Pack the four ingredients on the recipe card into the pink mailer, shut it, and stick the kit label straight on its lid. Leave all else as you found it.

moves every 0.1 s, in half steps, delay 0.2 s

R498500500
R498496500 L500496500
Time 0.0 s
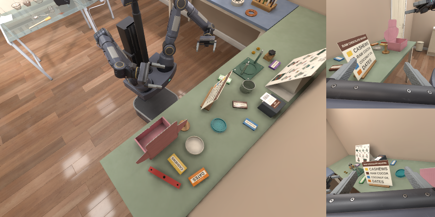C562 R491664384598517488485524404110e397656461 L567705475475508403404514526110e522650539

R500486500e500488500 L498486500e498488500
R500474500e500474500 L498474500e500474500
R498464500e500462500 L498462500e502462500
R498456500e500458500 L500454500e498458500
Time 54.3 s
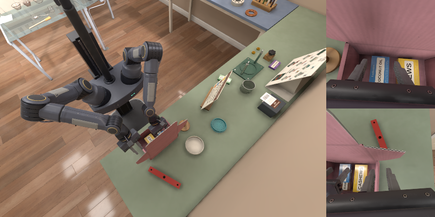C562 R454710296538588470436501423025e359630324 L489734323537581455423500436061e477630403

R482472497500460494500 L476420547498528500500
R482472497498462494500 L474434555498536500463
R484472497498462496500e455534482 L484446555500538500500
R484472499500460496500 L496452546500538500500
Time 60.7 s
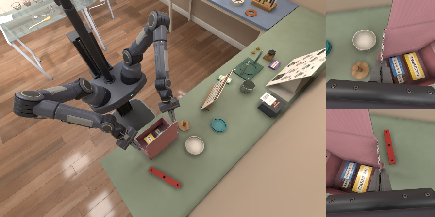C562 R456710299551579466444500417002e356627327 L503710338525579443408500460002e487620437

R511500518498536496500 L482502493498462498500
R507502520494534494500 L482504497494466494500
R497510522486526487500 L480512509486474489500
R487520526479514481500 L479522519477484483500
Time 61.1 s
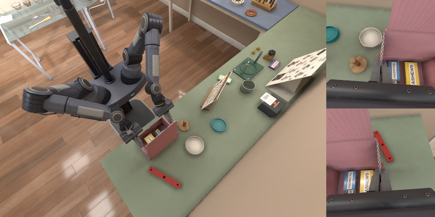C562 R458710303540576449421500439002e369624330 L499710337543576452426500433002e477616426

R481526527475506477500 L479528525473492479500
R481530525473502477500 L481532523473496477500
R483534521473500477500 L485536521473500477500
R483536519473498477500 L487538520473502477500
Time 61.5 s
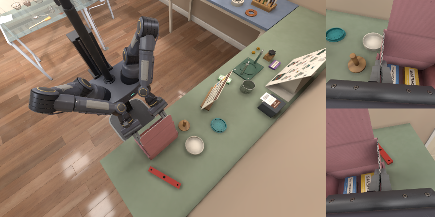C562 R455714308546561435418503443002e373625329 L494714340556561443430498429002e474617422

R485538515473496481500 L491538518475504477500
R486538512473494483500 L491538518477506477517
R488530508478494487500 L494532512483506481500e526570441
R492522506484496493500 L496524510490504486500e525556463
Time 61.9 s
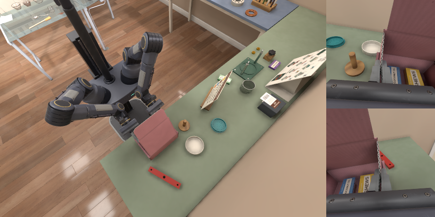C562 R452722311557536426420504440002e383638321 L492722344563536431427496431003e479627408

R496510504 L498512506496502494500e515530485
R498504502
hold
hold
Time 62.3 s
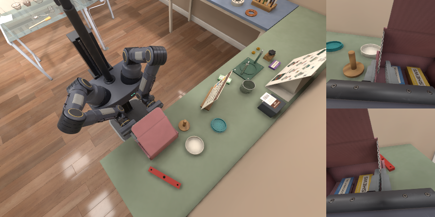C562 R451725312561525424422503438002e390648317 L491726346563525427425497434019e483639399

hold
hold
L487494516e510504506
L471486533500500500497e518502511
R500502500500500502500 L462466543506504502500e505472532
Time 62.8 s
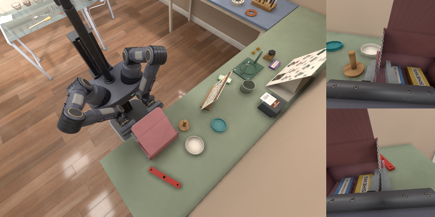C562 R451725312561525424422503438002e390648317 L491725346564526427425498434019e483639399

L456446546510510506500e488432560
L461428535516516509500e478398611
R498502502 L471416521522520511500e478390661
L477414515526522511494e461398688
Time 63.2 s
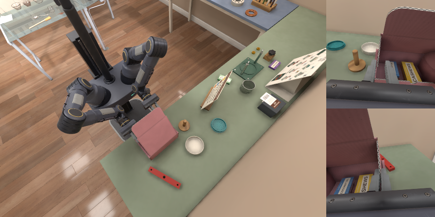C562 R451725312561525425422502438002e390649316 L482715355557534425421499439016e482626413

L476416511526522513500
L474422497526522513497
L475434479524522513500
L479448461522522511497
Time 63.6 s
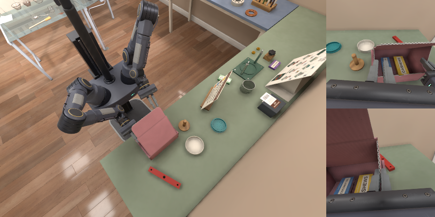C562 R451725312561525424422502438002e390649316 L477699357544550426413503450005e474611443

L480458449520520511500
L482468445520518511500
L480472441520520511500e527510463
L476488447518518509500
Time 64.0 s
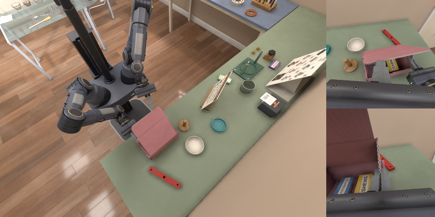C562 R451725312561525424422502438002e390649316 L473688348528565430407502464000e467607455

L475520465512510506500
L474542487
L476548511500502500500
L477552521
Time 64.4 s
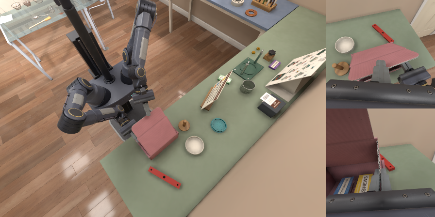C562 R451725312561525424422502438002e390649316 L468690338518574436404500473000e472610444

R500500500 L483556521
L489560514
L494562506
R500498500502500500529 L500560502
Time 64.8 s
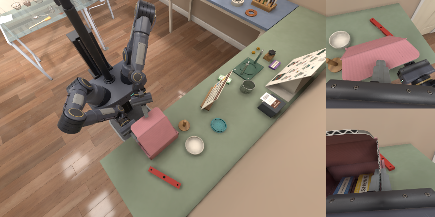C562 R451726312561525425422502438002e390649316 L464700341517574435403500474000e471609441

L506550496
L506536496
L504518500
hold
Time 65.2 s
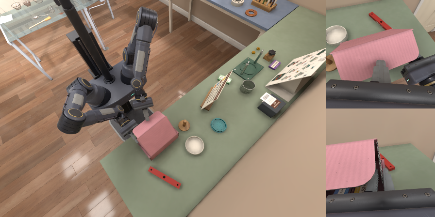C562 R451726312561525425422503438018e390649316 L465711341517574435403500475000e473612432

hold
hold
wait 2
R485492519
R469484535
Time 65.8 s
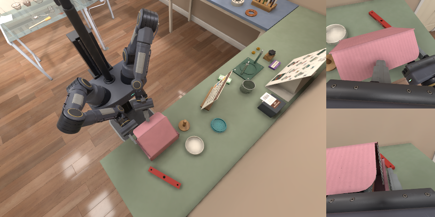C562 R451726312561526425422503438031e390649316 L465712340517574435403500474000e474613430

R451474540500494504500
R441468528500486508500
R444462498500476510500
R455462470500468512500
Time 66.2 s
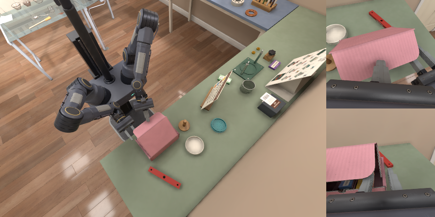C562 R443722319563527427424501435031e388646317 L465712340517574435403500474000e474613430

R471470459501466516500
R489478460501464518500
R511488462501464518500
R523496463503464518500
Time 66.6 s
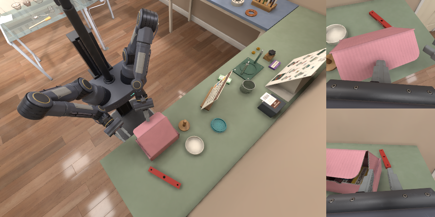C562 R435715313574534443440495420031e363628325 L465712341517574435403500474000e474613430

R531498467503466518500
R533498467501466518500e458516492
R531500469503466516500e441542468
R529502469503466516500e426574447
